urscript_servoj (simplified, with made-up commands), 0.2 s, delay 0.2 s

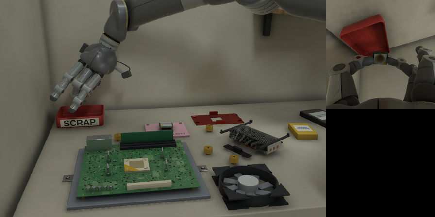R joints 11 74 17 34 -6 61 -141, 933 21 85, 39 36 -85, -39 90 20, 32, tips 0 -29 158, 30 101 173, 0 26 160, -30 100 173. Torso joints 763. Base. Camera 202 707 398, 50 -80 -34, -85 -53 0
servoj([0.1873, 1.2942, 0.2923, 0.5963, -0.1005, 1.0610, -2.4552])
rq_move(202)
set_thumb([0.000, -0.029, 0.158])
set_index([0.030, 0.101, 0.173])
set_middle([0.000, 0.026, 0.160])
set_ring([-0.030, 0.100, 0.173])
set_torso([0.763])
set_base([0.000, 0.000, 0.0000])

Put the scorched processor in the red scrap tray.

servoj([0.2075, 1.2719, 0.3054, 0.6827, -0.0563, 0.9621, -2.3809])
rq_move(227)
set_thumb([0.000, -0.026, 0.157])
set_middle([0.000, 0.021, 0.159])
set_ring([-0.030, 0.101, 0.173])
set_base([0.000, 0.000, 0.0005])
